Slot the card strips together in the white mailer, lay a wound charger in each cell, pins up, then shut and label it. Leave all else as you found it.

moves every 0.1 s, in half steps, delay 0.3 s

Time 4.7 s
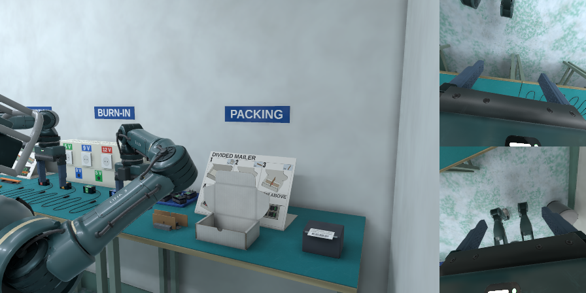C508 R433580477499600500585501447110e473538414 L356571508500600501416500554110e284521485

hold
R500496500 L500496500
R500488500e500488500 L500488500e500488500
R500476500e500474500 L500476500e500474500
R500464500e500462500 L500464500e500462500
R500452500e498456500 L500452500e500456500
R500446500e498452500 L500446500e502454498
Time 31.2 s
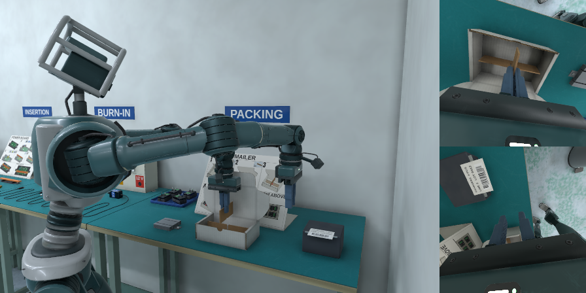C508 R552582479500600500454500411024e498521427 L502601521500600500411500546002e448536571

L504520504504500498500
L502524502
L502522502
L502522502
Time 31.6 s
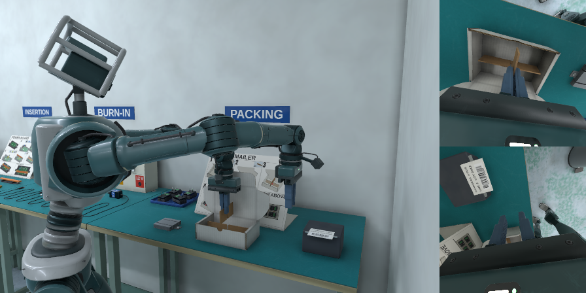C508 R552582479500600500454500411024e498521427 L502604521501600501411500546002e448537571

L500522502
L500524500
L500524500
L500524500
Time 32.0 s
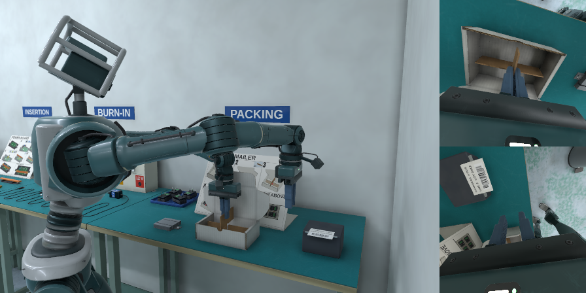C508 R552582479500600500454500411024e498521427 L503608521501600502411500546002e448539570

L500524500
L500528500
L502528500
L500526502
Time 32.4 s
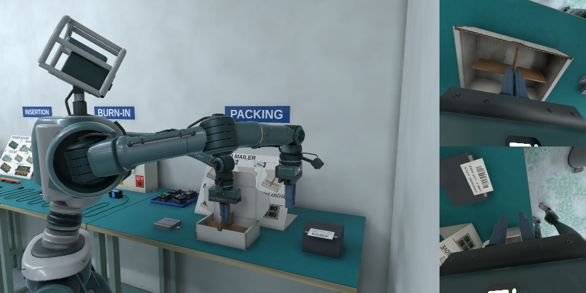C508 R552582479500600500454500411024e498521427 L503613521501600502411500546002e448542570

L500520500
L500514500
L500510500
L500508500
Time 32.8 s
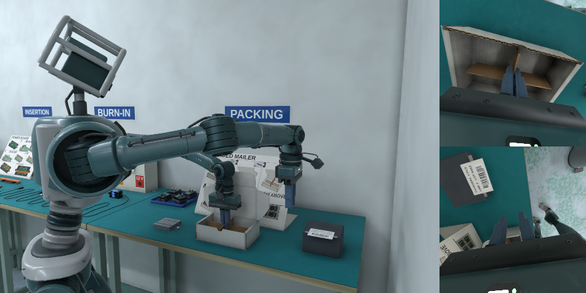C508 R552582479500600500454500411024e498521427 L503619522501600502411500546002e448545569

hold
hold
hold
L500506500500500500514
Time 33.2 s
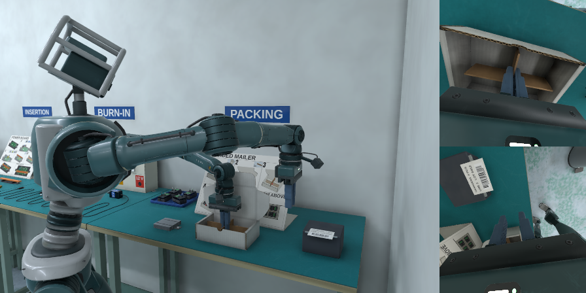C508 R552582479500600500454500411024e498521427 L503619522501600501411500546002e448545569

hold
hold
hold
L500488498
L500472498
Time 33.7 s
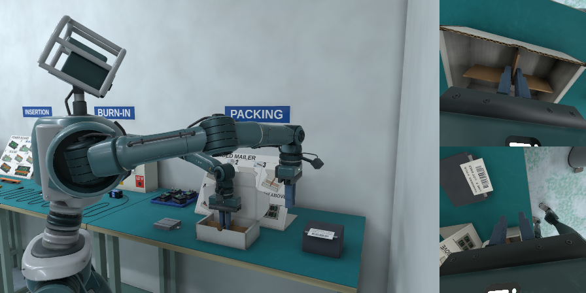C508 R552583478500600500454500411024e498521427 L503620522500600501411500546016e448546569

L494448504500496500506
L482426514500488500500
L460426528500472500500
L434452544500454500500e458462568
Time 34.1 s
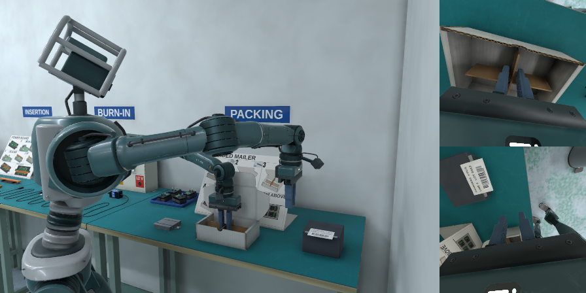C508 R552582478500600500454500411024e498521427 L503616521501600501411500546016e448543570

L418472557500440502500e439472578
Re500500502 L414482565498436502500e431480578
L416484569498434502500
L422486575498430502500
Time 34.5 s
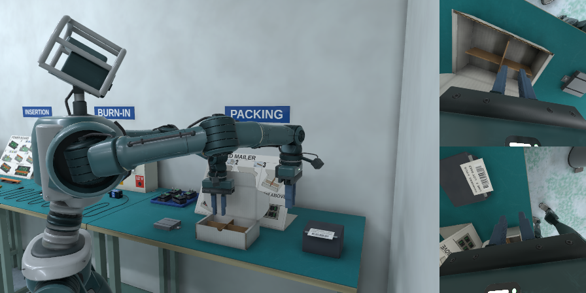C508 R552582478500600501454500411024e498521427 L493604528501600502403501523022e440535583

L429488584498428502500
L437494590500428502500
L445496596500426502500
L451498600498426502500
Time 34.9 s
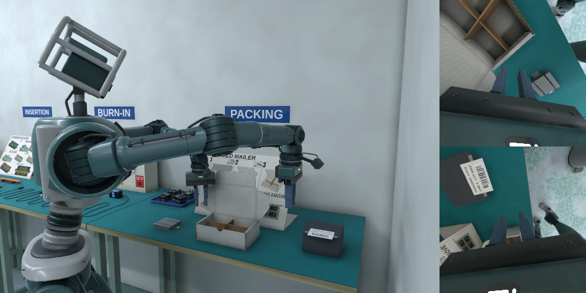C508 R552582479500600500454500411024e498521427 L476600543501600501403501475022e423532598

L457500602498428500500e410498531
L459502602500430500500
L465502604500430500500
L467504606498430502500
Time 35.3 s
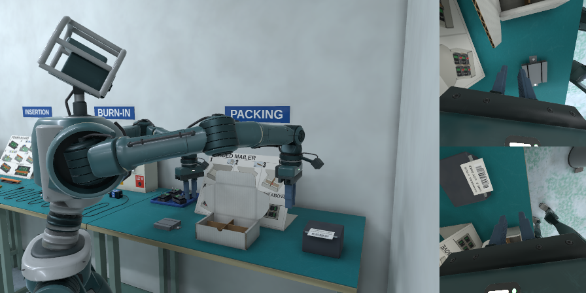C508 R552582479500600500454500411024e498522427 L465599563501600500430501429022e403533608

L469508606498430502500
L471510604500430500500
L473514604500432500500
L473516604500432500500e460502500
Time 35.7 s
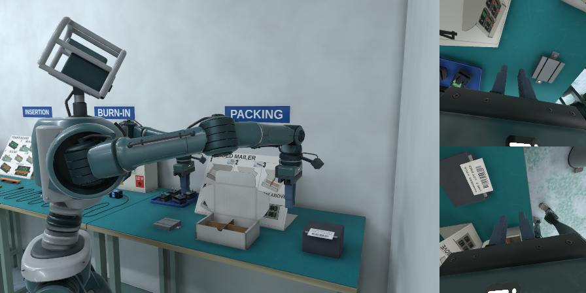C508 R552582479500600500454500411024e498522427 L458600585500600500474500404022e387534611

L473520604500432500500e470498498
L475522604500432500500
L477520590500440500500
L484514566500456500500
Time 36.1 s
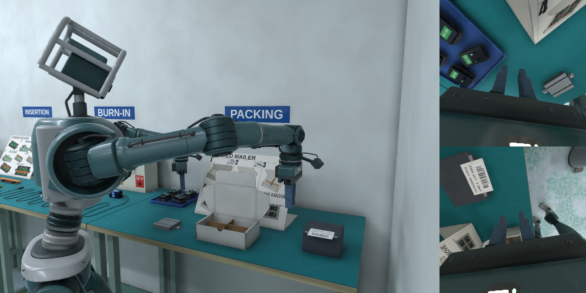C508 R552582479500600501454500411024e498521427 L453603606500600500523500403022e379535612

L490508540500474500500
hold
hold
hold
